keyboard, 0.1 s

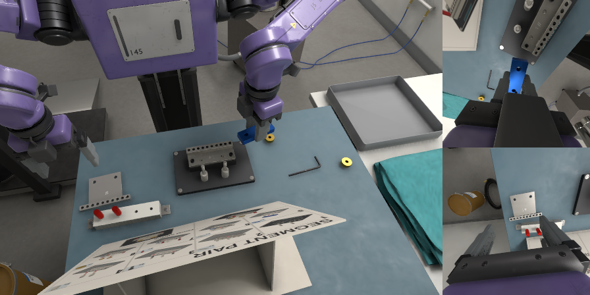R -335 496 314, 0 100 0, 97 0 26, 94. L 72 506 410, 1 100 1, -45 -1 89, 29. Base. Camera 1537, -2 81 58, 100 2 0

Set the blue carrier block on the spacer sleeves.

L> a20 f1 s11 e3 x10
